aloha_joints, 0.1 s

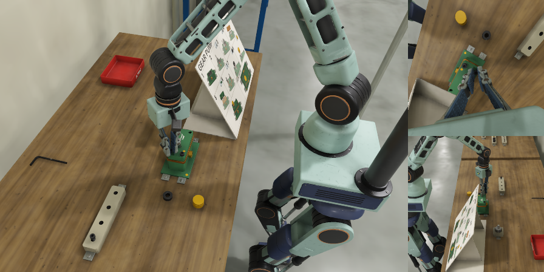R joints 25 31 46 114 -31 47 -96, 459 93 102, 1 0 -100, 71 71 1, 12. Torso joints 409. Base. Camera 254 703 822, 12 -68 -72, -98 -21 3
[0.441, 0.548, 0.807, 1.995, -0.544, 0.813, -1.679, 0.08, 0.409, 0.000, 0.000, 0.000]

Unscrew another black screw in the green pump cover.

[0.531, 0.603, 0.926, 1.992, -0.636, 0.855, -2.053, 0.00, 0.409, 0.000, 0.000, 0.000]
